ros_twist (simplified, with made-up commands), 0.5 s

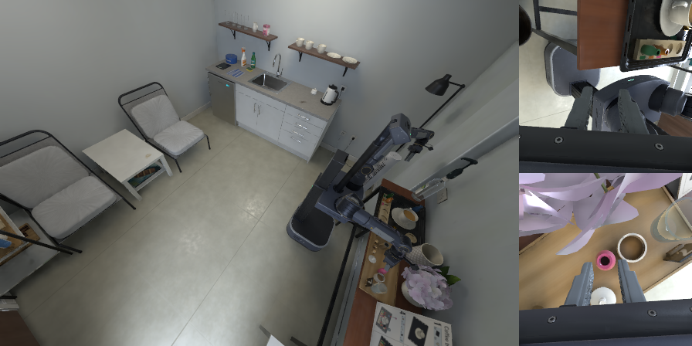R 362 -483 1109, 33 -19 -93, -50 -87 0, 29. L 321 416 1216, 0 -57 -82, 0 -82 57, 31. Base. Camera -259 -1094 2167, -27 55 -79, 83 54 9

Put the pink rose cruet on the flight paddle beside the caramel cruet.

right_twist: {linear: {x: 0.011, y: -0.004, z: -0.024}, angular: {x: 0.00, y: 0.00, z: 0.00}}
right_gripper: {position: 0.029}
left_twist: {linear: {x: 0.000, y: 0.000, z: 0.000}, angular: {x: 0.00, y: 0.00, z: 0.00}}
left_gripper: {position: 0.031}
cmd_vel: {linear: {x: 0.000, y: 0.000}, angular: {z: 0.000}}
